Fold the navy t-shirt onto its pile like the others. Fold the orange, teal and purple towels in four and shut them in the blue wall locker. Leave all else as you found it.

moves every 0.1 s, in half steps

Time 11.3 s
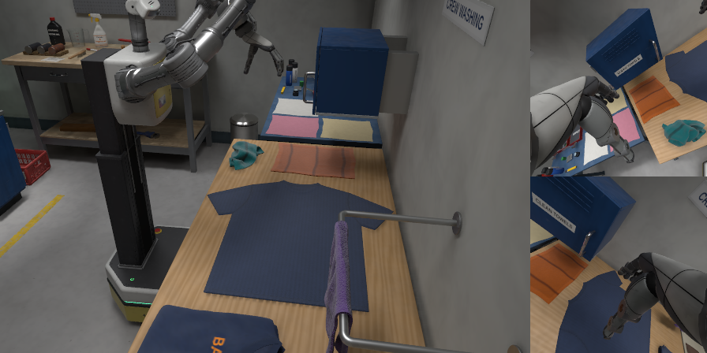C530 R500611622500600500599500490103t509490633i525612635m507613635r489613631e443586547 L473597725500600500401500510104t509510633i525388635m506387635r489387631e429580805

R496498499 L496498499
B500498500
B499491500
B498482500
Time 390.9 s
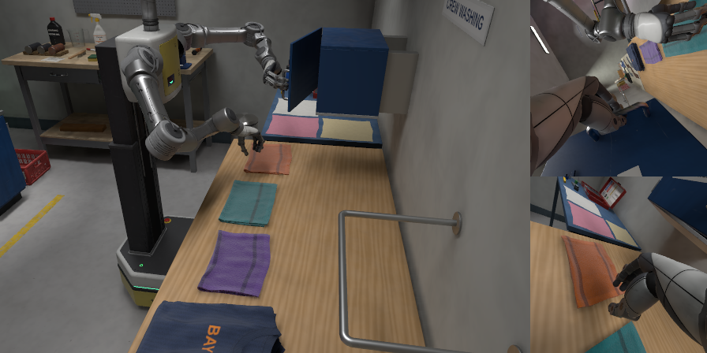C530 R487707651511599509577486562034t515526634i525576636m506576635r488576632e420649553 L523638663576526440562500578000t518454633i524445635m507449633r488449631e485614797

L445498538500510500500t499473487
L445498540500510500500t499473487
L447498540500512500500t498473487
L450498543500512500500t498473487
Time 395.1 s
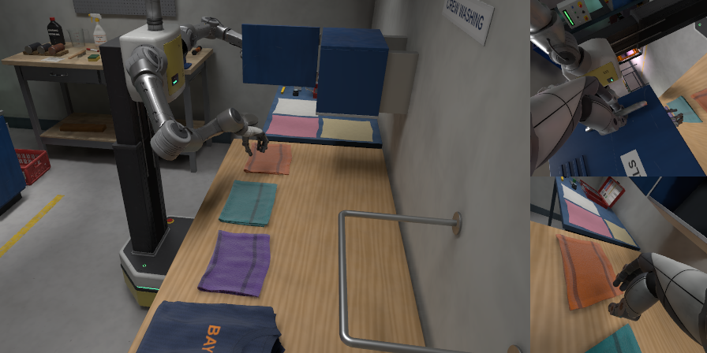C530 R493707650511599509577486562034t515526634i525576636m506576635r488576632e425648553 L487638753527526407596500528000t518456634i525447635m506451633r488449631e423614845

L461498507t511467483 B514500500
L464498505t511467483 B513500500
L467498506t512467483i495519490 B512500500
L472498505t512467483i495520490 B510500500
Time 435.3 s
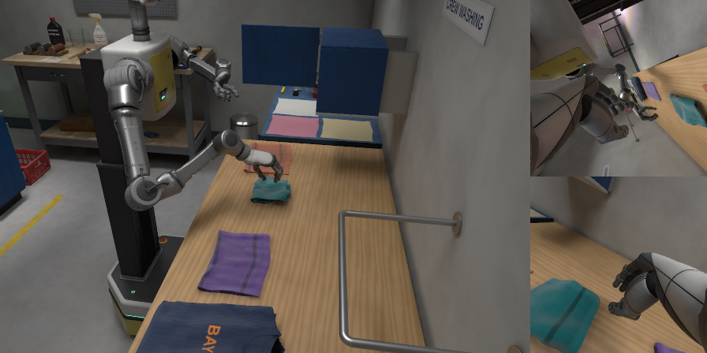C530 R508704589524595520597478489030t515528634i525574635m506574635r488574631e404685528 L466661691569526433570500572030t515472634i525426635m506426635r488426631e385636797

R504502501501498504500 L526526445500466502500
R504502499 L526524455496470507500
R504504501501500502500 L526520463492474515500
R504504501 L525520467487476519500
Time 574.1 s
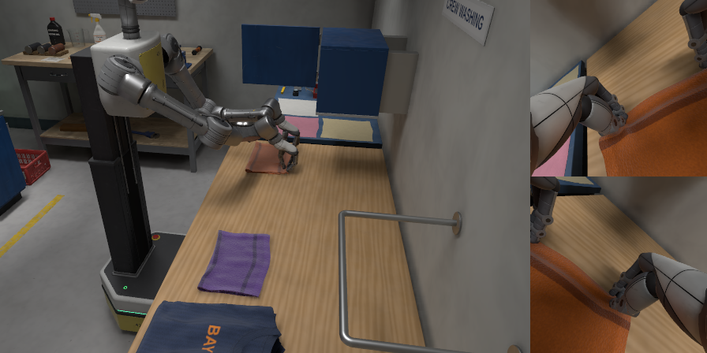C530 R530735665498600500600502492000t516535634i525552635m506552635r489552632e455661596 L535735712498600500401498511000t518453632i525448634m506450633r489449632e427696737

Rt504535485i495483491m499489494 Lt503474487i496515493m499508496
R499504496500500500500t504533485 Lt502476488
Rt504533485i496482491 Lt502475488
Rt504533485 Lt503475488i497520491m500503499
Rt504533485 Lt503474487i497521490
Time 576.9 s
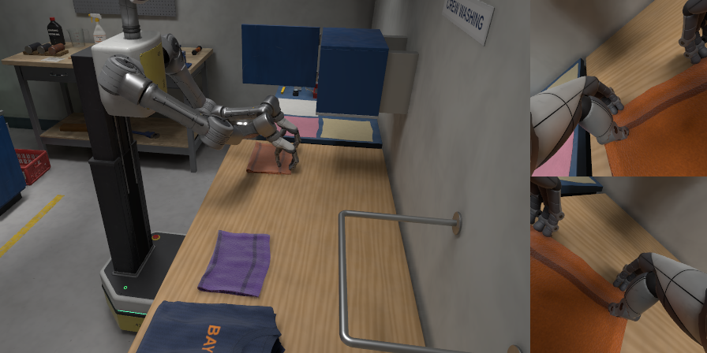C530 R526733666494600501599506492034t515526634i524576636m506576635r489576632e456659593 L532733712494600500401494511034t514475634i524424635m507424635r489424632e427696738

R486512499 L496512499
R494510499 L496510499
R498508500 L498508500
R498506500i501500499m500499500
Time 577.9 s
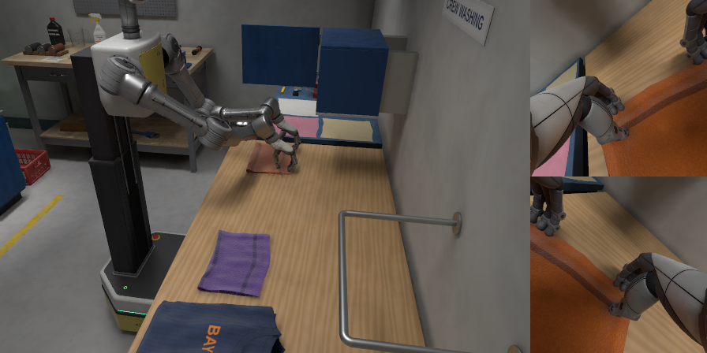C530 R525735666495600500600505492033t515526634i525575635m506575635r489576632e455661594 L532735712495600500401495510034t514475634i525425636m507425635r489425632e426696737

R492506498t501506500 L492504500i500506500m500505500
R490504500i500497501m500495500r500494500 L492504500t501495500i500506500m500506500r500506500
R490504500t501505500i500497501m500495500r500494500 L492504500t501495500i500507500m500506500r500506500
R492506500t501505500i500496500m500495500r500494500 L492504500t501495500i500507500m500505500r500506500
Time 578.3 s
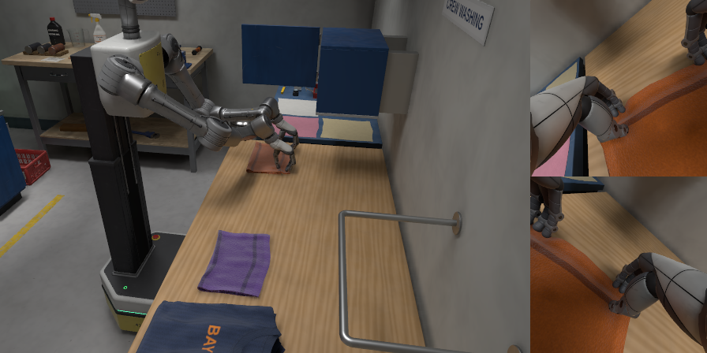C530 R524735666495600500600505492024t515531635i525572636m506570635r489568632e455661593 L531735713495600500401495511022t515470634i525432636m507431636r489433632e425697738

R492506500t501505500i500494500m500495500r500494500 L492504500t501495500i500507500m500506500r500506500
R490506500t501505500i500494500m500495500r500494500 L492504500t501495500i500508499m500506500r500506500
R490506498t501506500i500494500m500494500r500494499 L492504500t501495500i499508499m500506500r500506500
R490506498t501505500i500493500m500494500r500494499 L490504500t501495500i499508499m500506499r500506499
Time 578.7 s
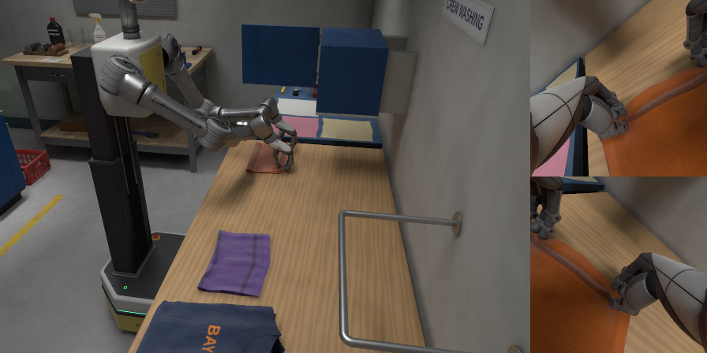C530 R523735666495600501600505492013t516536635i525567636m506564636r489560632e455662593 L530735713495600500401495511010t516465634i525440636m507437636r489440632e424697738

R490506498t501505500i500493500m500494500r500494500 L490504500t501495500i500506500m500507499r500506499
R490506498t501506499i500492499m500494499 L492504500t501494500i500506499m500507499r500506500
R492506498t501506500i499491499m500493499r500495500 L492504500t501494500i500507498m500506500
R494506499t501505500i499491499m500494499 Lt501493500i499506498m500506500r500503500
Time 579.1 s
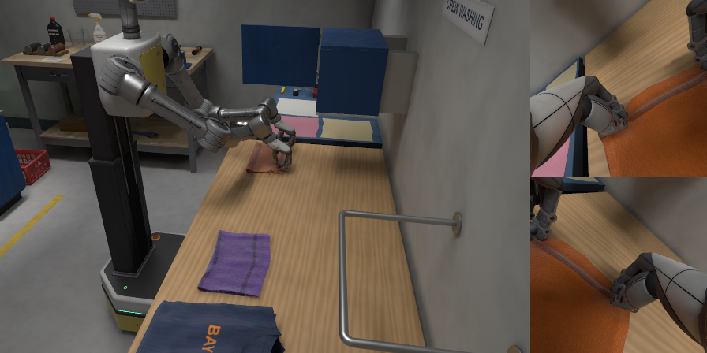C530 R522735666495600501600505492002t517541635i526560636m507558636r489554632e455662592 L529735713495600500401495511002t517461635i526444636m507443636r489447632e423697738

Rt501505500i499492499m500494500 Lt501492498i498506498m499503499
Rt501507499i499492498m500494499 Lt503478492i495514495m499508496
Rt501511497i498492497m499496498 Lt504466485i493521491m498512494
Rt503524491i496485494m499492495 Lt505462482i493523489m499513493
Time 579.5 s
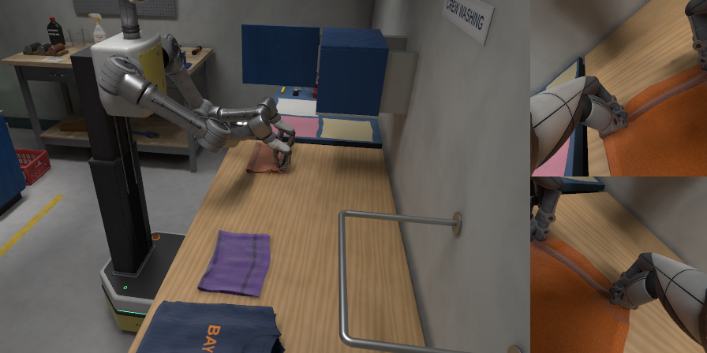C530 R522735666495600501600505492000t517541636i526556636m507555637r489552631e455662592 L529735713495600500401495511000t517460635i526445636m506444636r489448632e423697738

Rt505536483i494478490m499488493 Lt505463482
Rt505537481i494477489m499489494 Lt504468484i494516492
Rt504535482 Lt504468483
Rt503529485 Lt504468483
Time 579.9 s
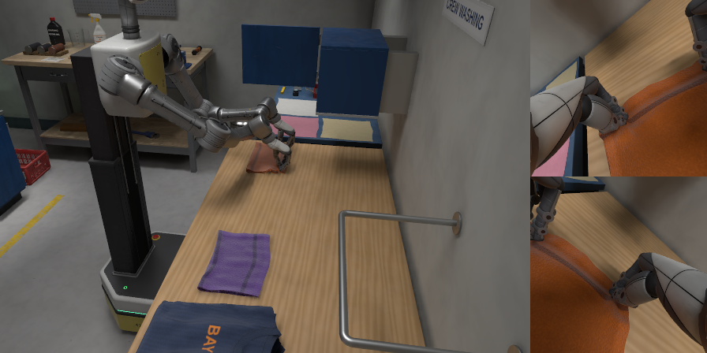C530 R522735666495600501600505492000t519551633i526554636m506549633r489552631e455662592 L529735713495600500401495511000t518455634i525449635m509445636r489448631e423697738

Rt503528485i493479490 Lt504468483
Rt503527485 Lt504468484i494518491
Rt503527485 Lt504468484
Rt503527485 Lt504468484
Rt503527485 Lt504468484
Rt503526486i493479490m500496498 Lt504469484i494517491
R497498497499500498500t500511494i497492496m501508502r500511502 L496500501501500496500t501484493i498504498m498500498r499490502
R496494499499500496500t495481502i500514501m501526505r500527503 L496494501500500494500t496513500i501481502m499478501r499473503
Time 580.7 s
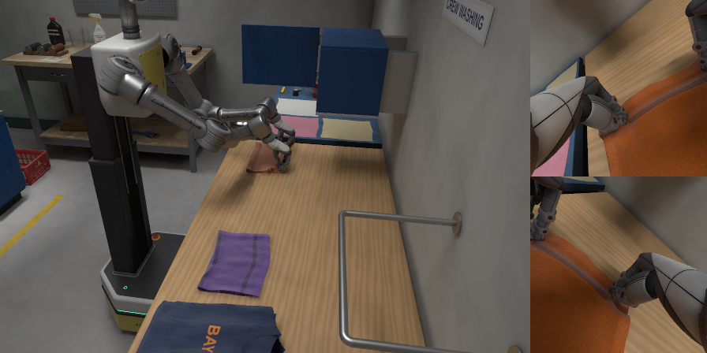C530 R521735666495600500600505492000t519552632i527557636m506549633r489554632e455662592 L528735713496600500401496511000t518454634i526448635m508444636r489446632e422698738

R497490497t494464503i500535500m501543503r500536501 L496490501t494532501i502461502m500468500r500464500
R497488497500502498500t492455503i499533500m501537503 L498488500t493540501i502460501m499466499r501473499
R497486497t494460498i497523498m499518499r500513498 L497486497t494537498i498477498m499480498r501487498
R496488499t497478497i498511498m499509499r500509498 L496486499t497517498i497490498m499491499r500491498
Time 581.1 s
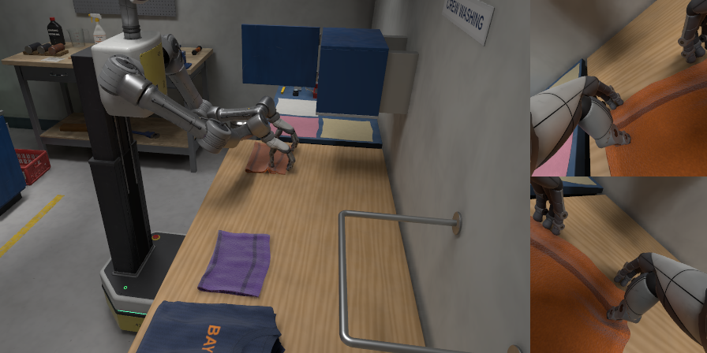C530 R521733666497600501600503491064t512510635i526590636m507590636r489589633e455662591 L528733713497600500401497511067t512491634i527408636m507408636r489411633e421698739

R498490500t499495499i499505499e506490501 L496490499t500503499i498497499
R496492499t501504501i500502500 L496492499t501496501
Rt501505501 Lr500498500
R496498499 Lt500498500
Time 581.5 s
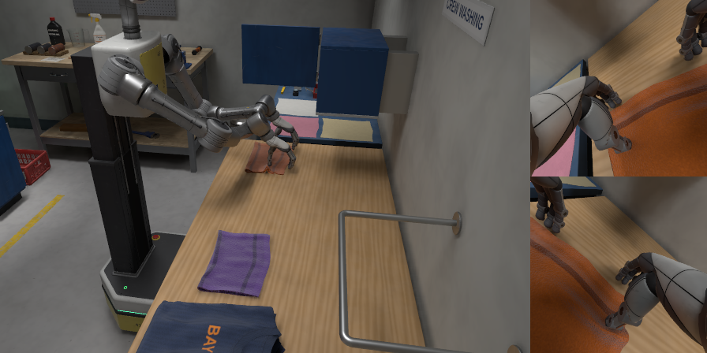C530 R521732666497600500600503491073t511506634i525595635m506595636r488595631e455661590 L528732713497600500401497511072t511494634i525405635m507406636r489405631e421698739

L496498499
Rt500501500
R496498499 L496498499
hold
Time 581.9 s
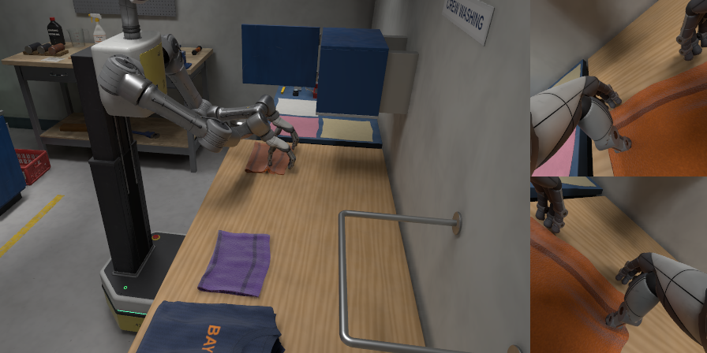C530 R521732666497600500600503491071t511507634i525595635m506595636r488595631e455661590 L528732713497600500401497511072t511493634i525405635m507406636r489405631e421698739

R496498499 L497498497
hold
L496498499
R497498497
L496498499
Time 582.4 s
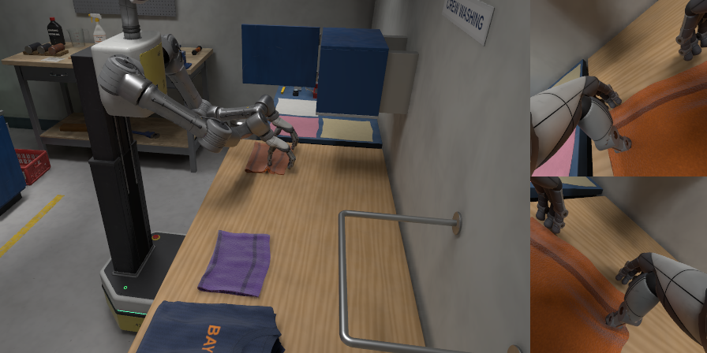C530 R521732666497600500600503491071t511507634i525595635m506595636r488595631e455661590 L527732713497600500401497511072t511493634i525405635m507406636r489405631e421698739

R496498499
L496498499
hold
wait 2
R492492498500500506500
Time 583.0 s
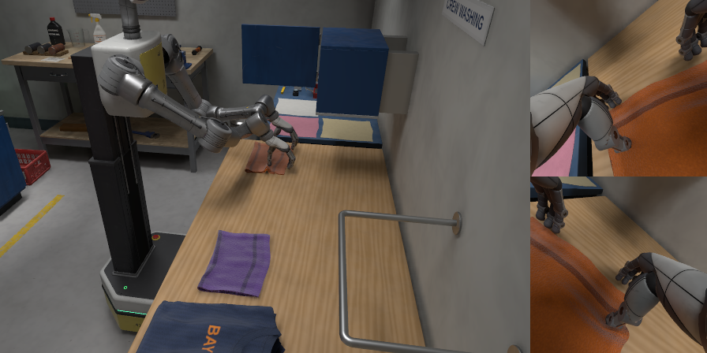C530 R520732666497600500600503491071t511507634i525595635m506595636r488595631e455661590 L527732713497600500401497511072t511493634i525405635m507406636r489405631e421698739

R488486497501500513500
R484488498502500517500
R479494501501498519500
R479500501502498517500 L496498499
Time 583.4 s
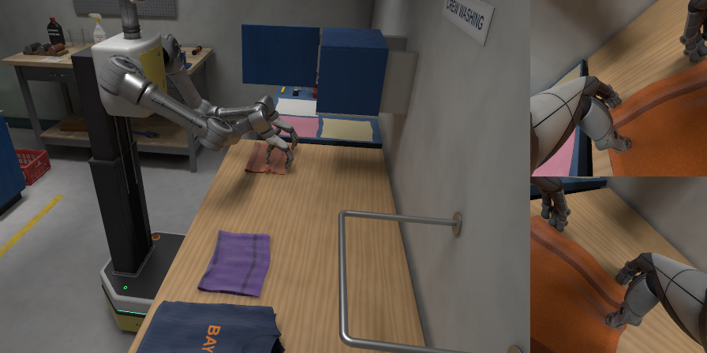C530 R517730666486599501599514492071t511507634i525595635m506595635r488595631e456659590 L527732713497600500401497511072t511493634i525405635m507406636r489405631e421698739

R482506499501500513500
R488510499500500508500
R492512498 L497496497
R496510499
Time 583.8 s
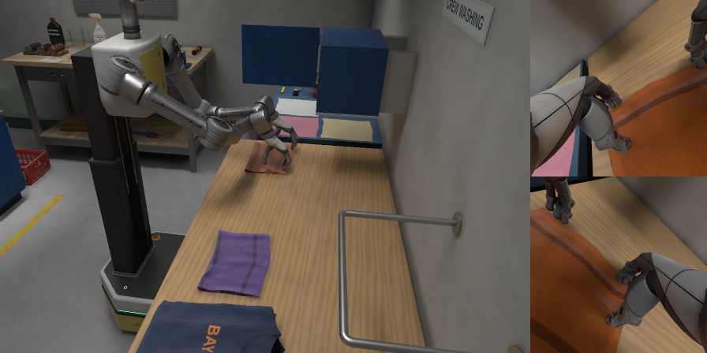C530 R514732666479598502597521492071t511507634i525595635m506595635r488595631e456660590 L527731713497600500401497511072t511493634i525405635m507406636r489405631e420698739

R500506498
R507502498 L496500499
R511502497
R516500496 L498502500
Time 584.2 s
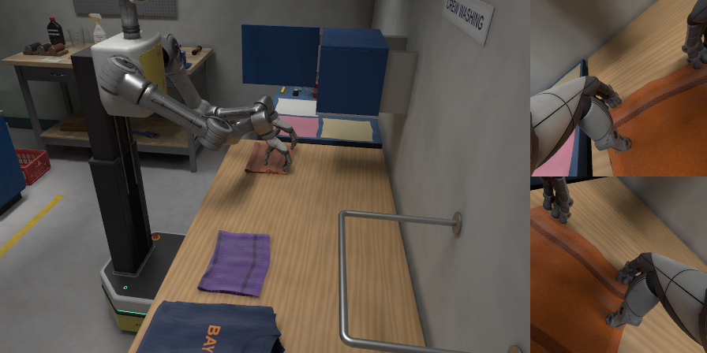C530 R516733666479598502597521492070t511507634i525593635m506594635r488595631e456660592 L526732713497600500401497511072t511493634i525405635m507406636r489405631e420698739

R519500497i500502500 L498502500
R519502497500502498500 L499504498
R516502496500500494500i500503500m500502500e504494509 L499506498
R512504495499500489500 L498506500
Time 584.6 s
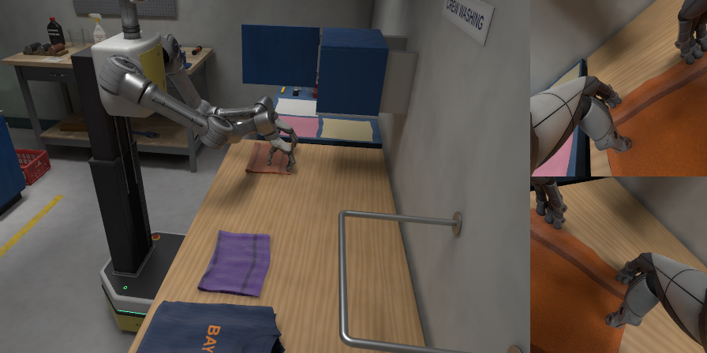C530 R520733666481598502598519492070t511507634i525593636m506593635r488595631e457659593 L526733713497600500401497511072t511493634i525405635m507406636r489405631e420698739

R505506495500500485500m500503500 L496506499
R499508498499500481500i500503500 L496506499
R497506497499500481500 L499504498
L499502498
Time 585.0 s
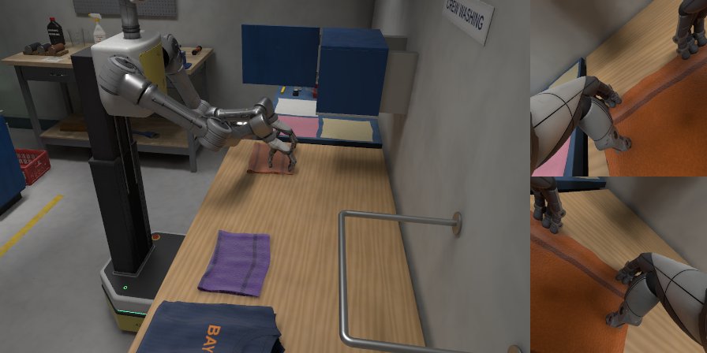C530 R521734666493600500599507492071t511507634i525595636m506595635r488595631e455661592 L526735713497600500401497511072t511493634i525405635m507405635r489405631e419698739

R499502498
Rm500501501 L498500500
hold
R499502498i501501499 Lt500499501
R499504498501500496500 L498502500m499500500
